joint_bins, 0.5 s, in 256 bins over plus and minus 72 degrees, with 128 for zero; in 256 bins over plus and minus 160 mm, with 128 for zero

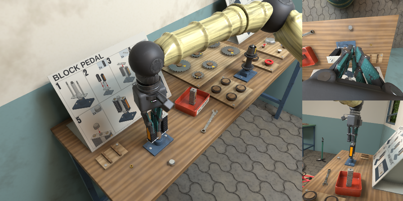R joints 119 40 75 101 112 90 -77, 727 -141 147, 0 0 -100, 70 71 -1, 9. Torso joints 484. Camera 525 294 667, 31 -68 -66, -93 -37 -6

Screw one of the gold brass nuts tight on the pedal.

130 127 125 127 129 126 149 0 128
